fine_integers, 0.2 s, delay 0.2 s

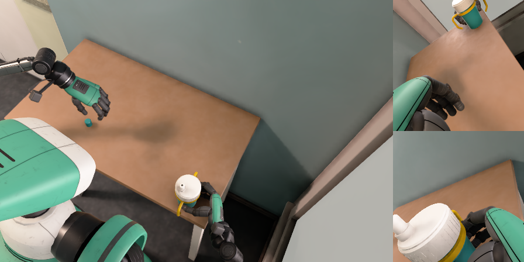R 361 -258 887, 2 93 -37, 100 -2 1, 58, tips 15 8 125, 21 82 125, 4 81 126, -12 79 121, -28 77 109. L 424 138 948, 0 -1 -100, -22 97 -1, 38, tips 15 -20 124, 21 -73 125, 4 -74 125, -12 -74 122, -28 -76 109. Base. Camera 39 -400 1856, 47 20 -86, 48 -88 5
36106,-25826,88743,-14926,-14724,-10230,5846,1495,815,12462,2101,8176,12504,448,8147,12560,-1237,7913,12140,-2770,7669,10921,42365,13778,94763,-3539,31214,-101,3832,1526,-2016,12434,2067,-7328,12541,405,-7368,12516,-1235,-7411,12165,-2780,-7622,10907,0,0,0

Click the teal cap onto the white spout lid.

36096,-25855,88725,-14915,-14724,-10244,4326,1469,2501,12358,2054,7372,12435,519,7510,12462,-1226,7761,12127,-2763,7652,10922,43024,18067,89538,-3915,31167,21,3785,1517,-2058,12434,2069,-7289,12541,402,-7362,12519,-1237,-7399,12165,-2778,-7640,10918,-4,9,-1
